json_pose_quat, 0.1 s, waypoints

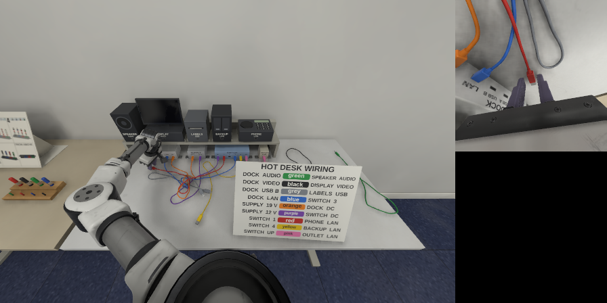R 804 410 28, 10 32 -94, -95 30 0, 25. Base. Head 0 43. Camera 253 0 646, 73 0 -68, 0 -100 0
{"arm": {"position": [0.804, 0.410, 0.028], "rotation": [0.136, -0.584, 0.794, 0.100], "gripper": 0.025}, "base": [0.000, 0.000, 0.000], "head": [-0.001, 0.751]}

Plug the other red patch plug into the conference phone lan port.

{"arm": {"position": [0.803, 0.409, 0.014], "rotation": [0.134, -0.585, 0.794, 0.098]}, "head": [-0.017, 0.751]}
